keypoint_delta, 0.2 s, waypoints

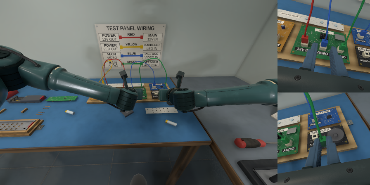R 140 297 441, -2 45 89, 100 0 3, 12. L -41 293 443, -1 44 90, 100 -1 2, 26. Base. Head 0 34. Camera 1182, 0 56 83, 100 0 0

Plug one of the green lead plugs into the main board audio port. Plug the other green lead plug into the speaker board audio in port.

R465509497511500500487500500 L464490496498501500498501500 B500500500
